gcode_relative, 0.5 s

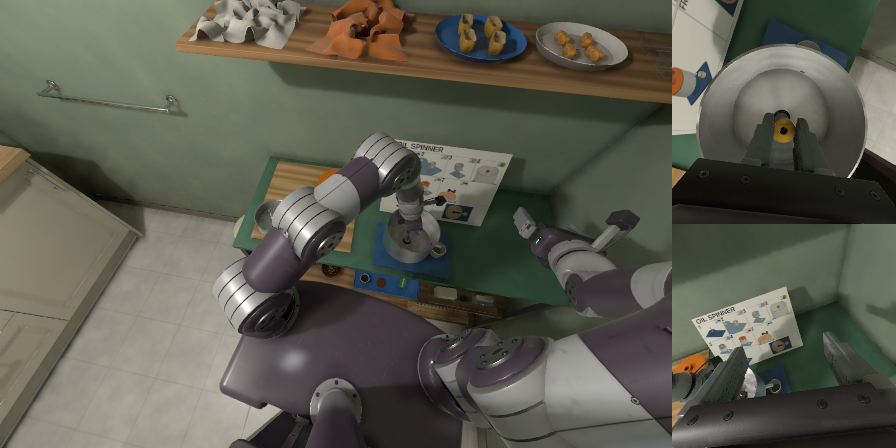R 403 -325 449, 87 -5 -49, -7 -100 -2, 94. L 474 -103 158, 10 -28 -95, -94 -33 0, 27. Base. Camera 4 20 924, 46 16 -87, 32 -95 0

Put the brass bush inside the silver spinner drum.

T1 G91 G1 X0.5 Y-0.1 Z-0.2
T2 G91 G1 X-1.0 Y0.8 Z-47.2 A0.1 B0.2 C0.5 S21.8
